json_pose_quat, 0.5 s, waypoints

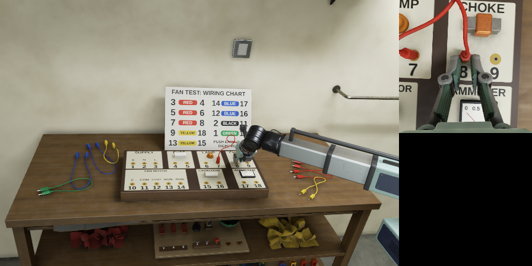R 622 561 78, 59 1 -81, 7 -100 4, 14. Base. Camera -572 987 884, 86 -18 -49, -15 -98 9
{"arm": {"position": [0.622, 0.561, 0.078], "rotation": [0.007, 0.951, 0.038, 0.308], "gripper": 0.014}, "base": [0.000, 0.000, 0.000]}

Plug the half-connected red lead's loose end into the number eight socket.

{"arm": {"position": [0.624, 0.562, 0.059], "rotation": [0.006, 0.954, 0.038, 0.297], "gripper": 0.000}}
